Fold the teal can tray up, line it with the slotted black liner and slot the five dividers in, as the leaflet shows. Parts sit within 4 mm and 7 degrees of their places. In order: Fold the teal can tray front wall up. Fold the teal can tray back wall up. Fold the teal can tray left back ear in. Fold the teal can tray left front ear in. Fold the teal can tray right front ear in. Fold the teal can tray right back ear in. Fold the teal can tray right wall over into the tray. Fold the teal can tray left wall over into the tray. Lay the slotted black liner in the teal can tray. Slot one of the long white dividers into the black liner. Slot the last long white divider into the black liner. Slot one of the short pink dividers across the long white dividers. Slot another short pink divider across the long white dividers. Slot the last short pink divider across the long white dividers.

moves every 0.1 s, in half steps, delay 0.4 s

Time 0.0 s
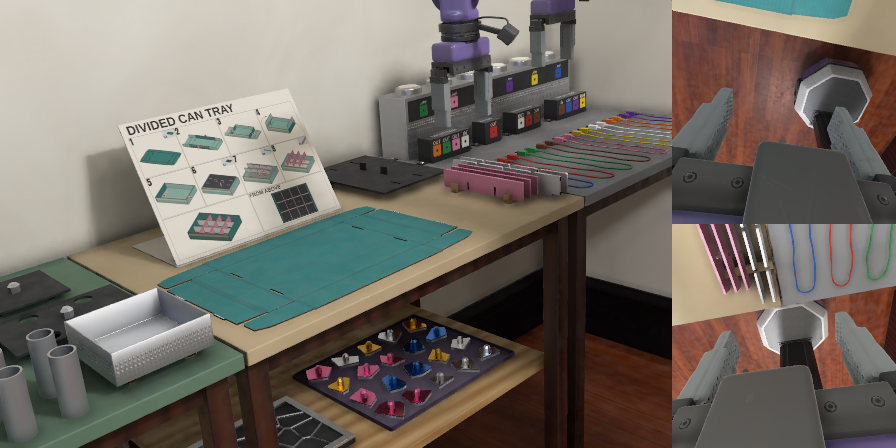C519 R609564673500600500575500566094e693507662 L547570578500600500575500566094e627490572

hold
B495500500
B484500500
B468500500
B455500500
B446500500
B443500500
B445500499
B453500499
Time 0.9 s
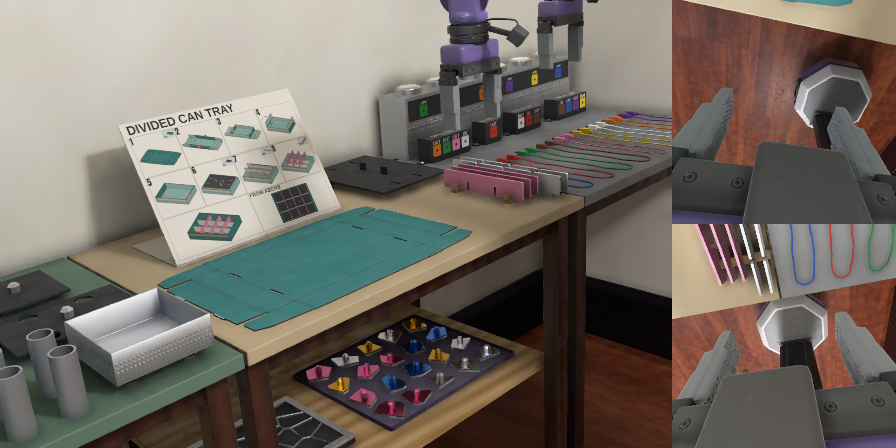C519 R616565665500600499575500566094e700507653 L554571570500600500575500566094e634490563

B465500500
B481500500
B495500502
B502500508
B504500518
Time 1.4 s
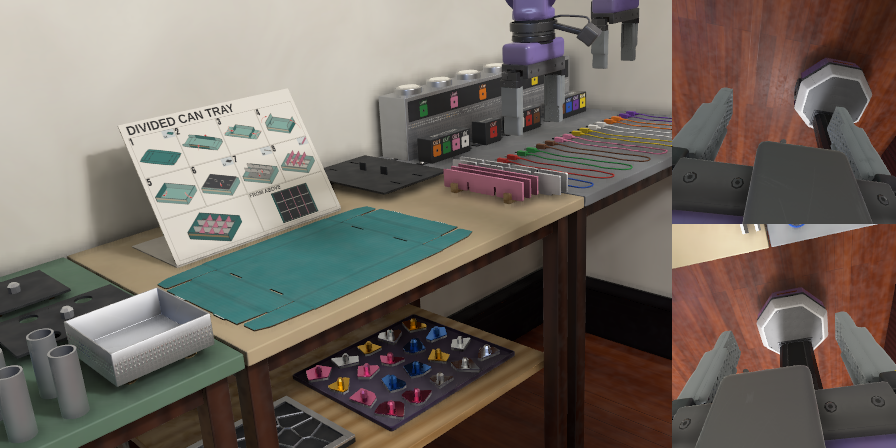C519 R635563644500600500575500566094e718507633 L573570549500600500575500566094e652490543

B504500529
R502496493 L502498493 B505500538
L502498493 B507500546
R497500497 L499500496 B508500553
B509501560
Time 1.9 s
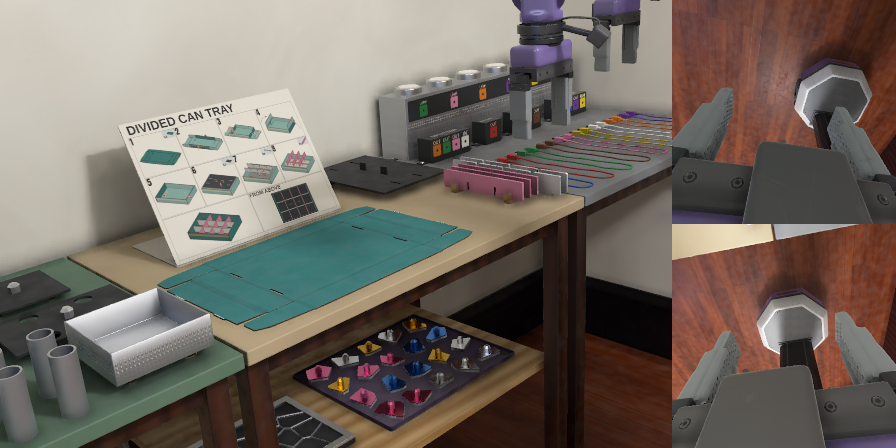C519 R630564641500600500572500569094e714507633 L572571543500600500572500569094e652490540

B510501567
B511501572
B511501576
L501500497 B512501579
R500500500 B513501581
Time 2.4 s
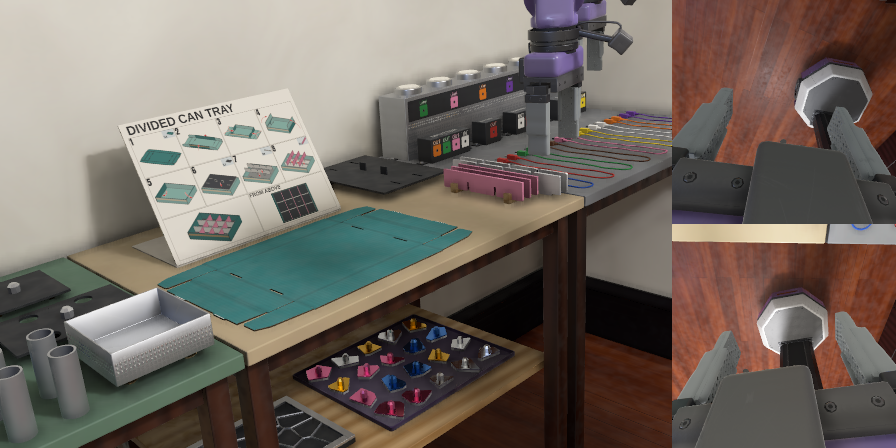C519 R607564623500600500556500583094e691507632 L571570515500600500556500583094e650490528

B513501582
B512501582
B512501581
B512501579
B511501575
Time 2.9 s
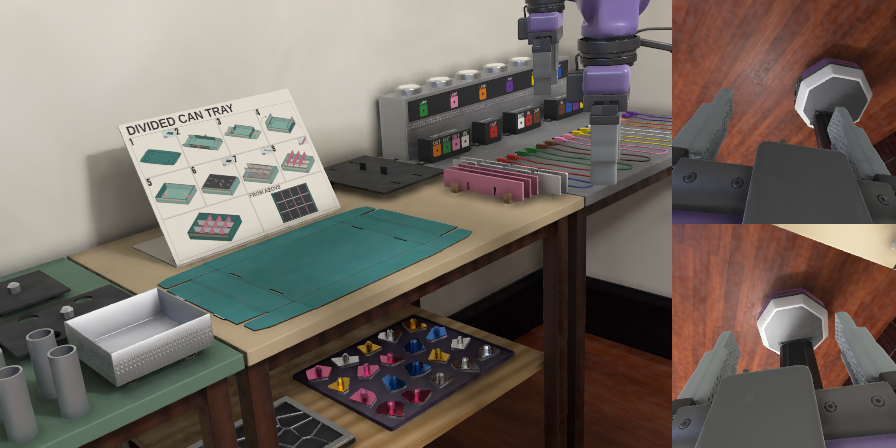C519 R582564590500600500530500595094e659507623 L579570476500600500530500596094e650490512

B511501571
B510501565
B509501559
L501500502 B507501551
B506501543
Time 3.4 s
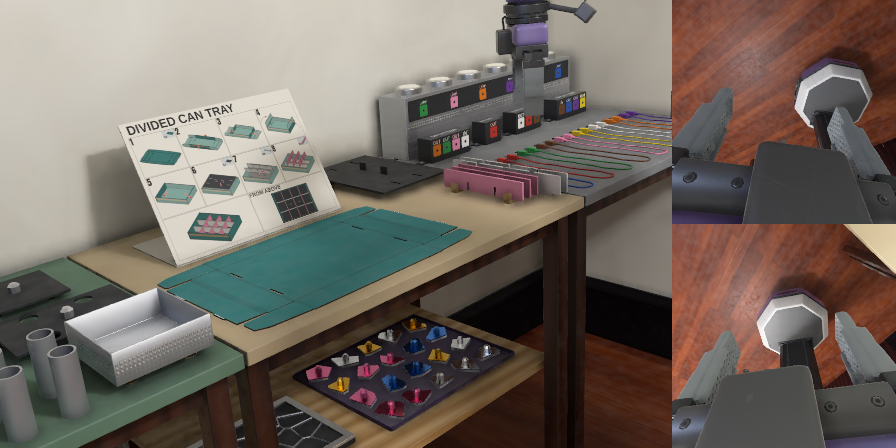C519 R568564552500600500501500600094e632507606 L598571442500600500501500600094e656490497

B505501535
R500500504 L499498503 B504500526
R500500504 B503500516
L497498503 B502500507
B506500502
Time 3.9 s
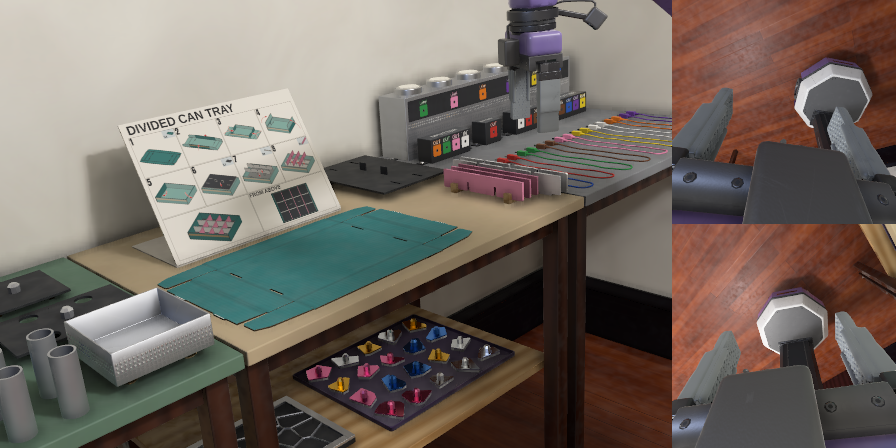C519 R565564526500600500483500599094e618507592 L614571424500600500483500599094e661490489

B516500500
B528500499
B540500498
L490506497 B550500498
B558500499
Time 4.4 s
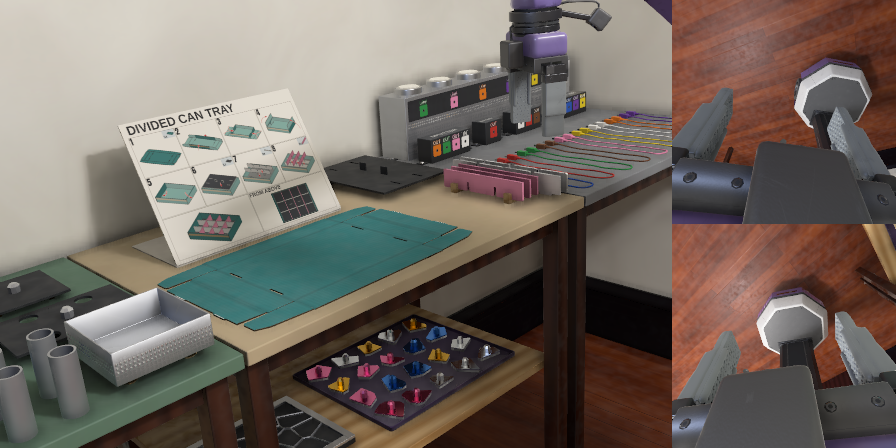C519 R563563522499600500480500598094e613507589 L615570421499600500480500598094e659490487

B563500499
B566500499
B565500499
B562500500
B557500500
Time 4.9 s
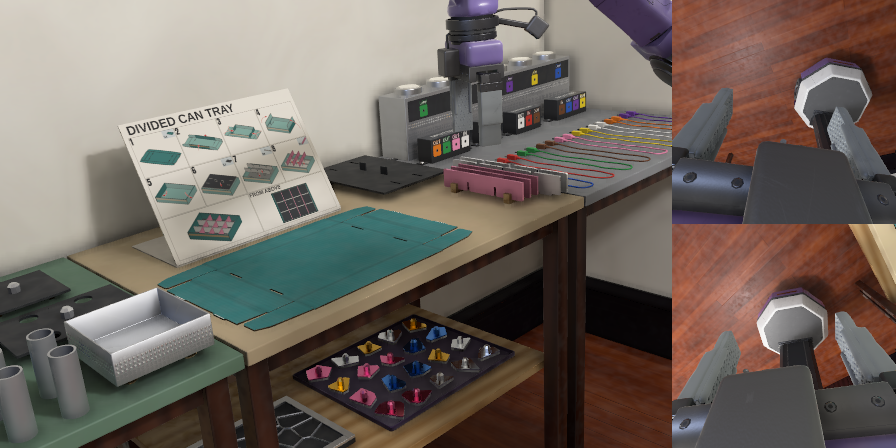C519 R536564516500600500480500598094e586507583 L588570415500600500480500598094e633490481

B550500500
B540500500
R505496502 B528500500
B515500500
B505500499
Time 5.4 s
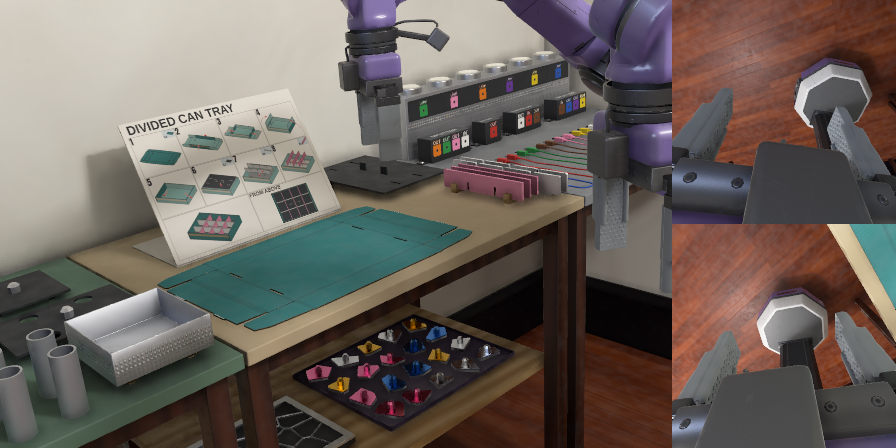C519 R504564510500600500480500598094e555507577 L556571409500600500480500598094e601490475

B501500493
B502500484
B505500473
R493504503 L493502503 B507500463
B508500453
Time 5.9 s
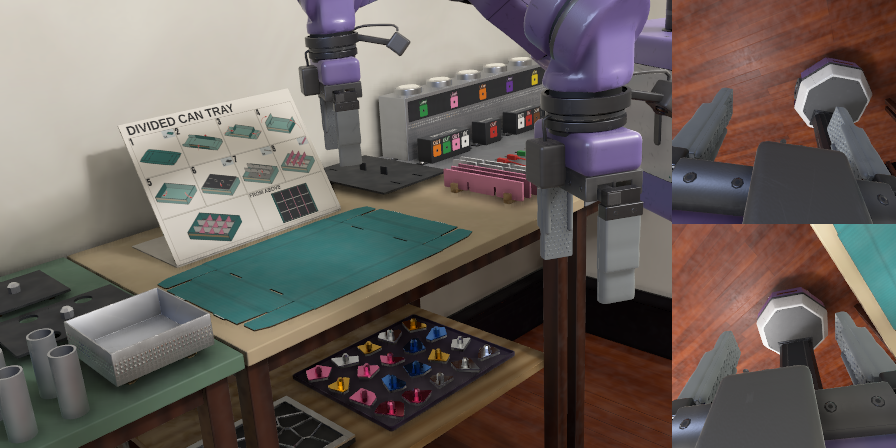C519 R496564510500600500481500598094e548507576 L547570408500600500481500598094e593490473

R500500504 L497498503 B509500444
B510499437
L501498502 B511499432
B512499427
R499502503 B513499423
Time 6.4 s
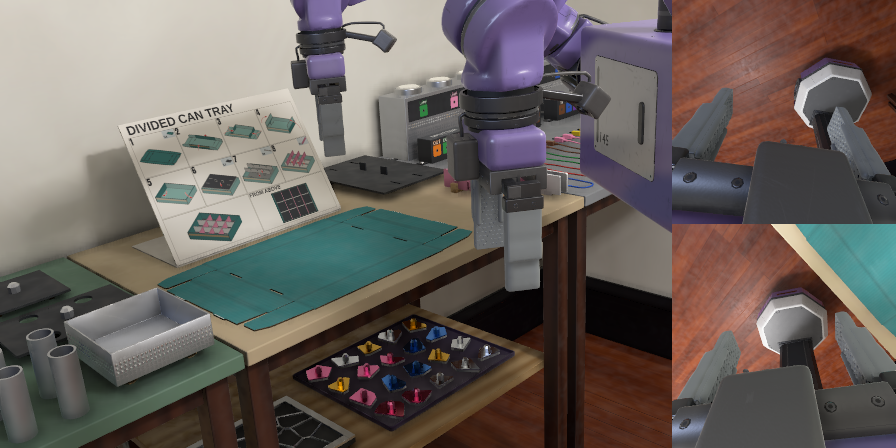C519 R491564530500600500495500600094e552507587 L526571421500600500495500600094e581490479

L499500503 B514499419
B514499418
B514499417
B513499418
B513499420
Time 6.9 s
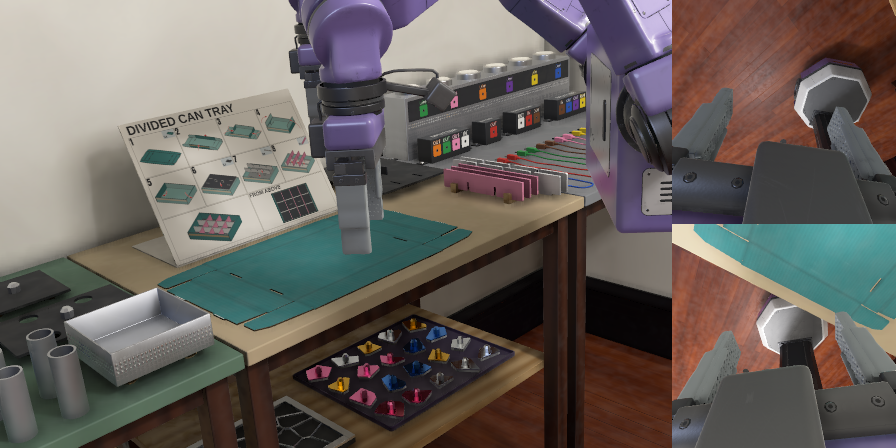C519 R490564567500600500523500597094e564507607 L494571453500600500523500597094e563490494

B513499424
B512499429
B511499435
L501500497 B510499442
R501498497 B508499450
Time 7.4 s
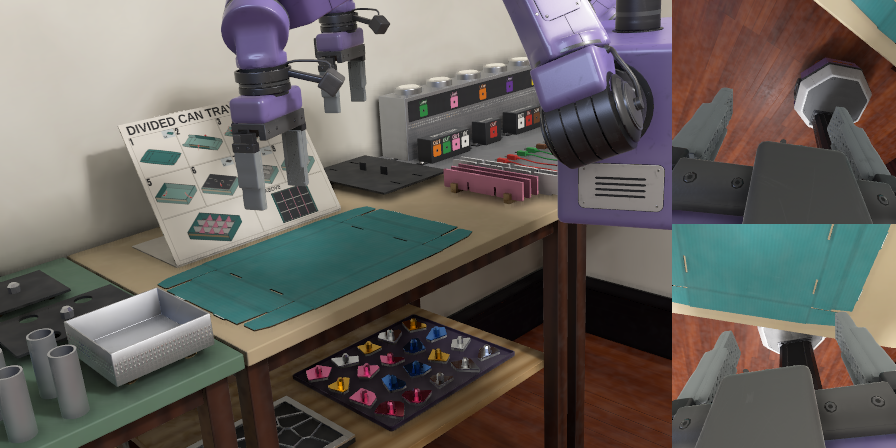C519 R500564607500600500551500586094e583507623 L471570497500600500550500586094e549490516

B507499459
R499498496 B505500469
L500500496 B504500478
B502500488
R499500496
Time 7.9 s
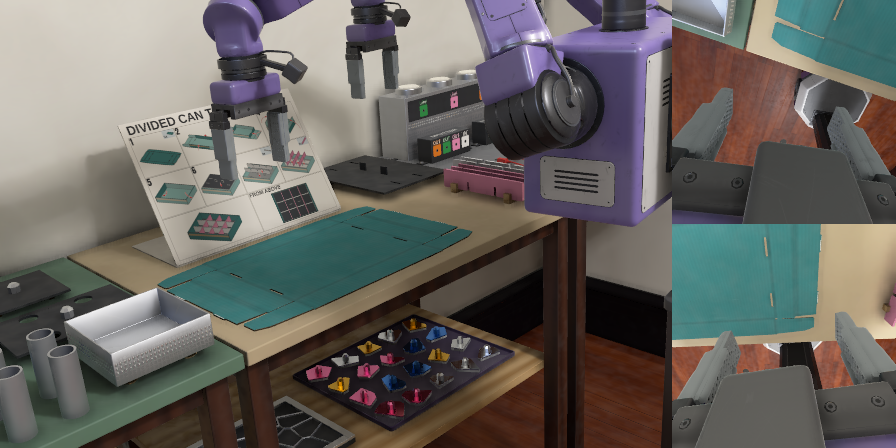C519 R514564632500600500567500574094e598507630 L463571531500600500567500574094e543490533

hold
L501498497
hold
hold
hold
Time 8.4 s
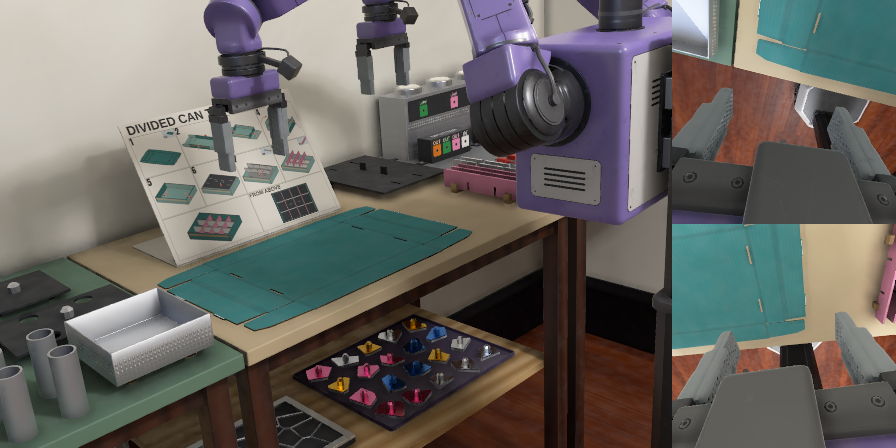C519 R517564637500600500570500571094e601507631 L462571537500600500570500571094e542490536

R500500500
R498502501502502499500
R496508501504504500500
R493518505507506502500
R490526508510510503500e494510507
R485532510514512503500e492514507
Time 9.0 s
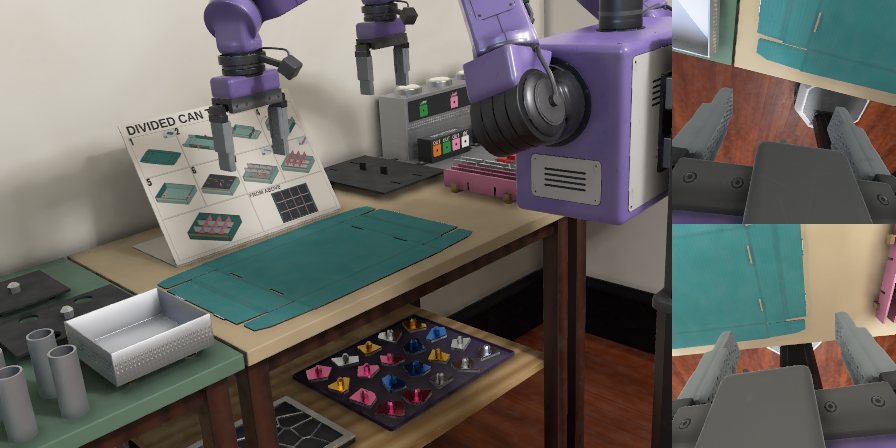C519 R517564636500600500570500571094e601507631 L462570537500600500570500571094e542490536

R480538510517516506500e488516509
R475544507519518510500e488518507
R471550507520518514500e486520508
R463552503522520517500e483524506
R458554497521520522500e481526507
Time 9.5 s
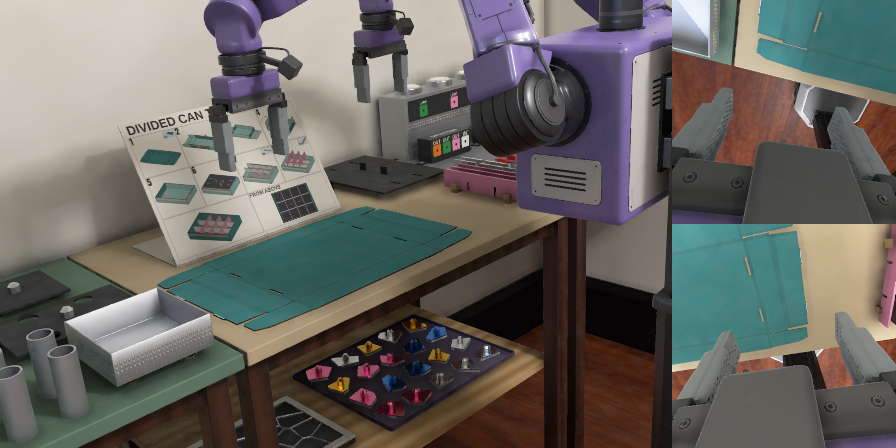C519 R515569638499600508575496566094e599509632 L462570537500600500570500571094e542489536

R451556491519520527500e481530507
R445556480515518533500e481532507
R440556467510516539500e479534508
R436554450506514545500e479536508
R433550431498512550500e480540510
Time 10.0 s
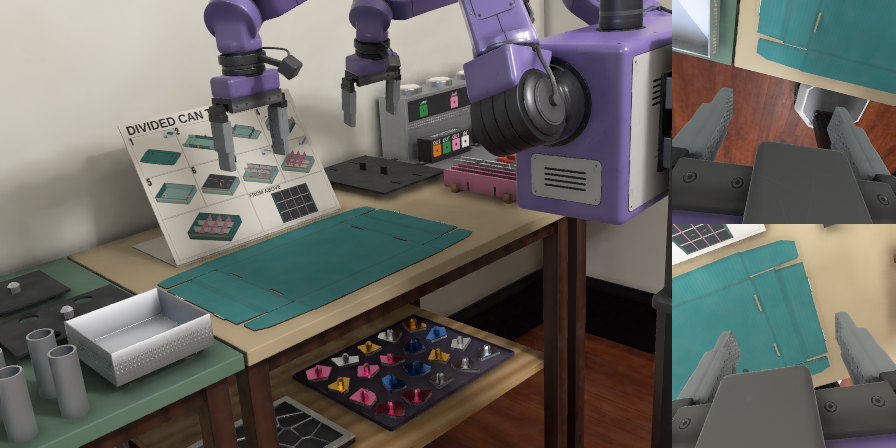C519 R507581639489596525585496552094e595515633 L462570537500600500570500571094e542490536

R431544413488508554500e478544509
R426528400482502558500e482542509
R411498397477490569500e486538509
R399454397474474578500e496528512
R402420394473458581500e502524516
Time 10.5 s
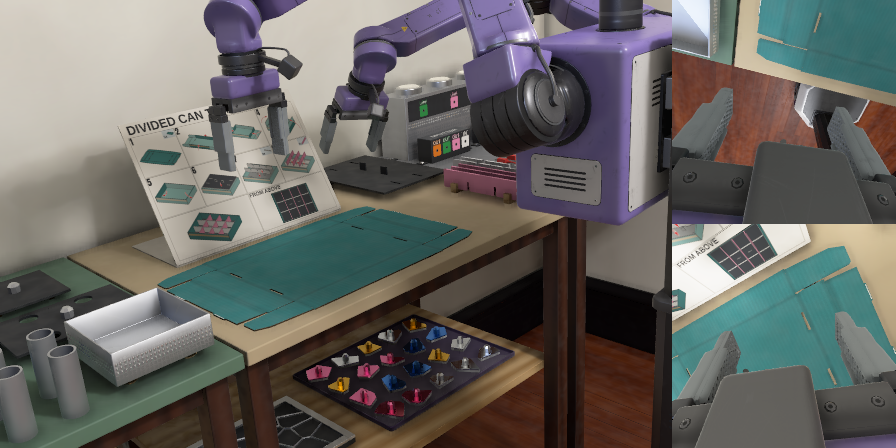C519 R493593629463587532588523541094e590524635 L462570537500600500570500571094e542490536

R425406377471442575500e508522521
R463412358470432561500e508522521
R505432344471422543500e510520520
R546454328480412525500e505516513
R588480304495402510500e498506501
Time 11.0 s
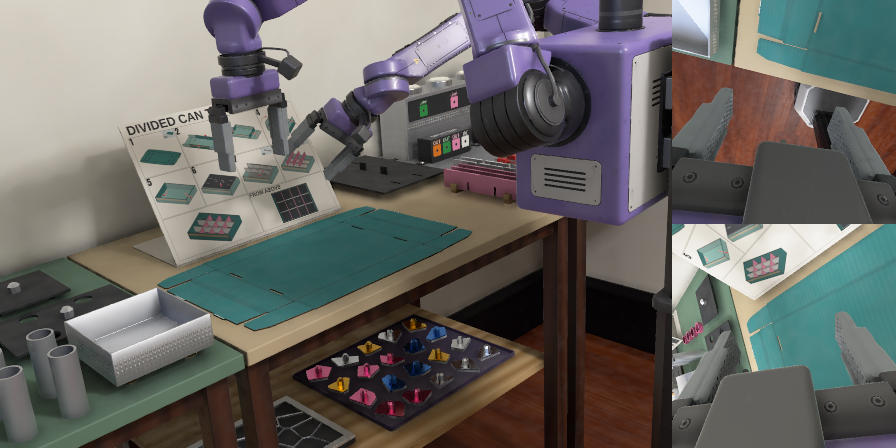C519 R472587605418557507554572543094e588530637 L462570537500600500570500571094e542490536

R627506287515394499500e487494482
R659536294533392492500e479484467
R676564332547398484500e479480463
R680584382558406482500e479480461
R668596436568418481500e481478460
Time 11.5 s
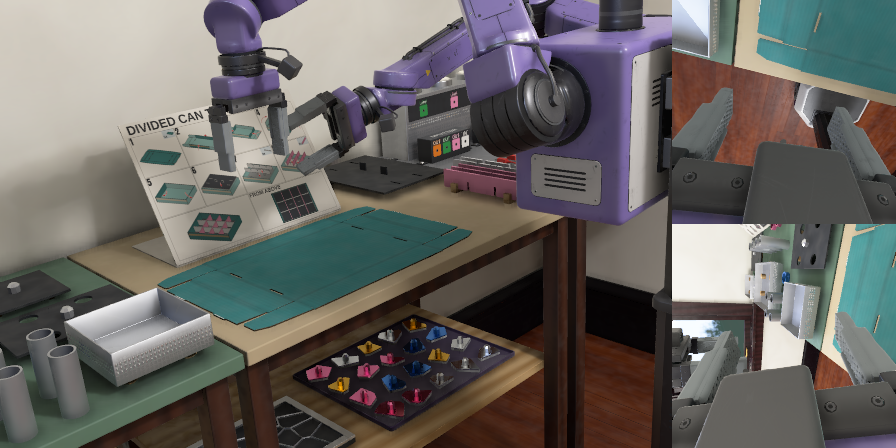C519 R479575566424533444503588548094e588532638 L462570537500600500570500571094e542490536

R647598482573430485500e481482460
R620592518579442489500e483482461
R594580544579452494500e485484461
R566566561577460501500e488482464
R541550568573468506500e489486466
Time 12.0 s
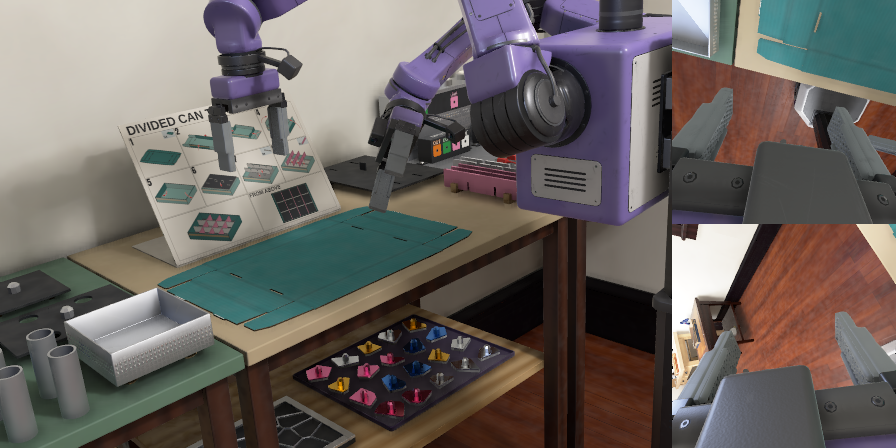C519 R517591535481567429469565569094e584527629 L462570537500600500570500571094e542490536

R520532569568474510500e490486468
R508520566561480513500e491488471
R497508559553484516500e493490475
R491502550545488517500e494492479
R489496538536492516500e495494482
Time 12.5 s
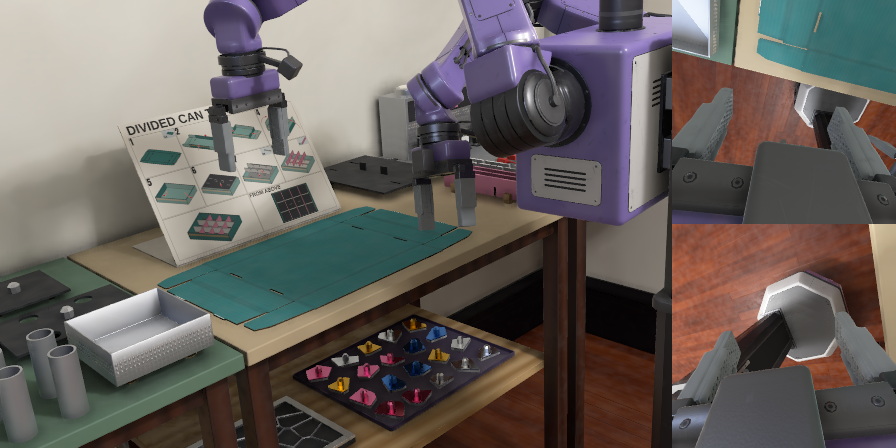C519 R534607546499597476444519580094e581524622 L462570537500600500570500571094e542490536

R489494528527494513500e497494486
R490494519519496510500e498496490
R493496511
R498498505505498502500
hold
